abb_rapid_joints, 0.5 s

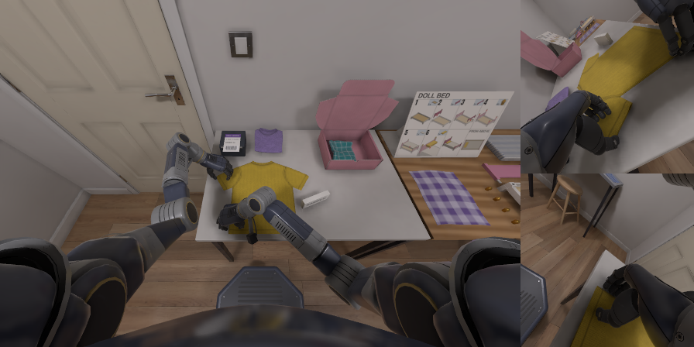R joints -1 12 -46 86 34 -69 -47, 318 105 795, 0 -2 -100, 1 100 -2, 39, tips 15 20 125, 21 74 125, 4 73 125, -12 71 122, -28 73 109. L joints 5 43 14 39 28 -92 -107, 546 177 796, 0 -5 -100, 1 100 -5, 42, tips 15 -18 125, 21 -75 126, 4 -75 126, -13 -74 122, -28 -76 110. Torso joints 637. Base. Head 0 56. Camera 103 1 1486, 56 0 -83, 0 -100 0
T_ROB_R: MoveAbsJ [-0.8,12.2,-45.9,85.9,34.2,-68.5,-46.9], vmax, fine, tool0;
T_ROB_R: g_MoveTo 38.5;
T_ROB_R: Set_thumb [14.8,20.1,124.6];
T_ROB_R: Set_index [21.1,74.0,125.5];
T_ROB_R: Set_middle [4.3,73.3,125.2];
T_ROB_R: Set_ring [-12.3,70.9,121.9];
T_ROB_R: Set_little [-28.0,72.8,109.4];
T_ROB_L: MoveAbsJ [5.2,43.1,14.3,38.8,28.4,-92.1,-107.0], vmax, fine, tool0;
T_ROB_L: g_MoveTo 42.5;
T_ROB_L: Set_thumb [14.9,-17.6,124.6];
T_ROB_L: Set_index [21.2,-74.9,125.5];
T_ROB_L: Set_middle [3.7,-75.3,125.7];
T_ROB_L: Set_ring [-12.5,-74.2,122.1];
T_ROB_L: Set_little [-28.0,-76.4,109.6];
Set_torso [637.3];
Set_base [0.0,0.0,0.0];
Set_head [0.0,56.0];

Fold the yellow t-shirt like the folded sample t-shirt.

T_ROB_R: MoveAbsJ [0.2,11.1,-45.6,86.1,34.1,-68.7,-48.4], vmax, fine, tool0;
T_ROB_R: g_MoveTo 0.0;
T_ROB_R: Set_thumb [17.0,47.3,118.1];
T_ROB_R: Set_index [20.2,55.7,121.6];
T_ROB_R: Set_middle [4.3,62.0,122.8];
T_ROB_R: Set_ring [-12.2,62.5,121.9];
T_ROB_R: Set_little [-27.6,64.6,109.4];
T_ROB_L: MoveAbsJ [4.6,42.7,14.4,38.8,28.7,-91.6,-106.8], vmax, fine, tool0;
T_ROB_L: g_MoveTo 0.0;
T_ROB_L: Set_thumb [17.8,-51.5,115.5];
T_ROB_L: Set_index [20.2,-56.2,121.6];
T_ROB_L: Set_middle [4.3,-64.0,122.8];
T_ROB_L: Set_ring [-12.5,-66.4,122.1];
T_ROB_L: Set_little [-27.1,-68.5,109.6];
Set_base [0.0,-0.1,0.0];
